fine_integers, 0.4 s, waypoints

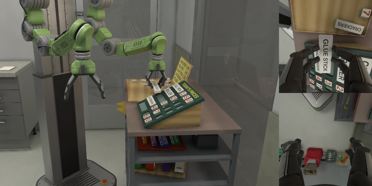R 495 -229 210, 0 0 -100, 61 80 0, 126, tips 18 -74 147, 18 74 147, -18 74 147, -18 -74 147. L 429 295 127, -7 3 -100, 64 77 -2, 30, tips 18 23 146, 18 -23 146, -18 -22 146, -18 23 146. Base. Camera 1356 -819 565, -65 69 -32, 73 69 1
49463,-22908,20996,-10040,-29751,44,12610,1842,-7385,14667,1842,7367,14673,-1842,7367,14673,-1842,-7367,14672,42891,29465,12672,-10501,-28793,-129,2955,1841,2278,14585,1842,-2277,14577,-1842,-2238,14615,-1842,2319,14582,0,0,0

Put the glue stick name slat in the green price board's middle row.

49372,-22968,21025,-10040,-29751,11,12610,1842,-7381,14669,1842,7362,14675,-1842,7362,14675,-1842,-7362,14675,46269,26369,11780,-10684,-29843,-4316,1417,1841,1132,14197,1842,-611,14015,-1842,-531,14087,-1842,567,13978,-1,9,2
